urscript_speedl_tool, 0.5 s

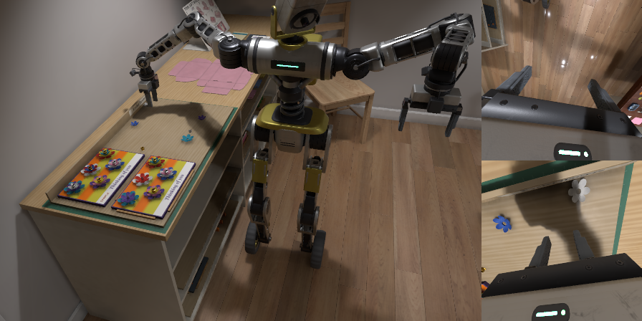R -461 879 1546, 0 100 -1, 27 1 96, 44. L 482 600 847, 0 100 0, 96 0 -29, 110. Base. Camera 949, -3 63 77, 100 4 0

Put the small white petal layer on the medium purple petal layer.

speedl(in_tool([0.059, 0.082, 0.051, -0.01, -0.01, 0.27]), a=5) # right
rq_move(152) # right
speedl(in_tool([0.000, 0.000, 0.000, 0.00, 0.00, 0.00]), a=5) # left
rq_move(0) # left
set_base([0.000, 0.000, 0.000])
